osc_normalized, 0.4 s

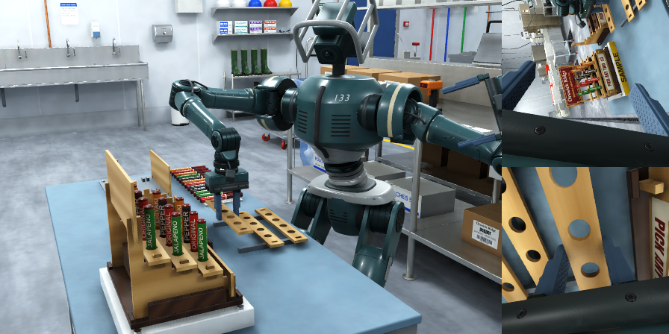R 446 -111 61, 0 0 -100, 86 -51 0, 39. L 345 445 366, 28 -90 -34, 14 39 -91, 110. Base. Camera 1508 763 567, -77 -58 -26, -59 80 -2

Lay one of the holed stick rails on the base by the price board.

[0.247, -0.424, 0.199, 0.001, -0.004, 0.023, 0.47, 0.000, 0.000, 0.000, 0.000, 0.000, 0.000, -1.00, 0.000, 0.000, 0.000]
